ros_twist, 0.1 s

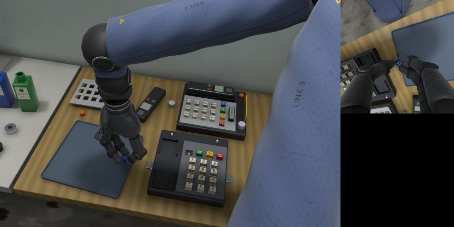R 575 28 79, -4 -9 -100, 33 94 -9, 8, tips 0 -16 177, 15 15 178, -15 15 178. Base. Camera 63 -184 806, 69 13 -71, 25 -97 6

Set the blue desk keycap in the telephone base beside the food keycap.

twist: {linear: {x: 0.137, y: -0.210, z: 0.005}, angular: {x: -0.21, y: 0.05, z: -0.38}}
gripper: {position: 0.000}
thumb: {thumb_x: 0.000, thumb_y: 0.000, thumb_z: 0.000}
index: {index_x: 0.000, index_y: 0.000, index_z: 0.000}
middle: {middle_x: 0.000, middle_y: 0.000, middle_z: 0.000}
cmd_vel: {linear: {x: 0.000, y: 0.000}, angular: {z: 0.00}}
